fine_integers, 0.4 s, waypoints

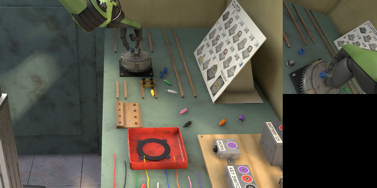R 375 -508 99, -15 -14 -98, 55 -83 3, 12, tips 15 28 124, 15 66 125, 7 43 71, -10 40 66. Base. Camera -1152 -595 814, 85 2 -53, 5 -100 3
37502,-50803,9865,29111,8754,-2745,1163,1545,2795,12391,1511,6630,12539,671,4287,7086,-979,4024,6557,0,0,0

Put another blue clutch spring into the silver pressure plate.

36604,-54420,11064,28746,8062,-3451,1204,1559,2776,12394,1532,6569,12532,575,4331,7404,-980,4010,6556,-20,0,-2
